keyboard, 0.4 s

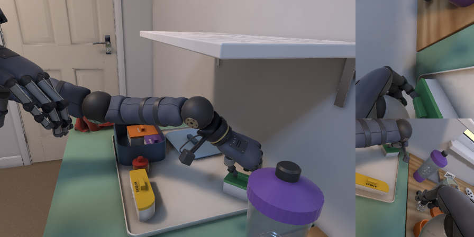R -241 157 363, 0 100 0, 100 0 -6, 96, tips 15 -12 123, 21 106 124, 4 106 125, -13 107 122, -28 104 102. L 183 353 508, 27 87 42, -84 0 54, 21, tips 14 -21 124, 15 -70 126, 7 -43 74, -10 -40 66, -22 -39 60. Camera 412, 1 36 93, 100 -3 0

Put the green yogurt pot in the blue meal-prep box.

L> a6 r13 w3 e2 x16 thumb 1 -10 -2 index 2 14 -3 middle 0 0 -2 ring 0 0 -3 little 1 0 -2
